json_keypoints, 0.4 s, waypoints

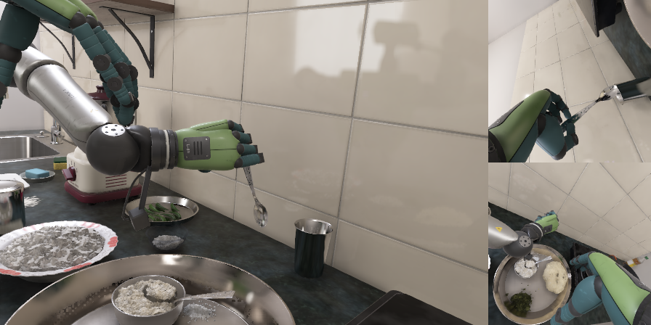R 507 -199 328, 0 0 -100, 100 0 0, 96, tips 15 -12 123, 21 106 124, 4 106 125, -13 107 122, -28 104 102. L 780 -26 231, 80 56 -19, -59 76 -26, 2, tips 18 -33 107, 19 -58 108, 6 -44 68, -9 -41 61, -21 -40 55. Camera 539 -602 374, 37 90 -23, 93 -36 7
{"right": {"points": [506.6, -199.4, 447.7, 448.6, -199.2, 327.7, 564.6, -199.3, 327.7], "thumb": [14.9, -12.0, 123.1], "index": [21.1, 105.6, 124.2], "middle": [3.9, 106.3, 125.3], "ring": [-12.6, 106.7, 121.6], "little": [-28.2, 104.3, 102.2]}, "left": {"points": [683.2, -93.6, 253.3, 773.1, -17.3, 228.0, 786.4, -34.4, 233.8], "thumb": [17.6, -33.2, 106.7], "index": [18.5, -57.5, 108.4], "middle": [6.1, -43.6, 68.5], "ring": [-9.5, -40.7, 61.4], "little": [-21.0, -40.5, 55.0]}}

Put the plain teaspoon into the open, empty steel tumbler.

{"right": {"points": [506.5, -199.4, 447.7, 448.5, -199.2, 327.8, 564.5, -199.4, 327.7]}, "left": {"points": [724.2, -72.4, 247.9, 834.8, -25.2, 252.8, 841.2, -44.4, 253.3], "thumb": [17.9, -37.2, 104.6], "index": [19.3, -52.8, 106.0], "middle": [6.0, -43.7, 68.3], "ring": [-9.6, -40.7, 61.5], "little": [-20.7, -40.5, 55.0]}}
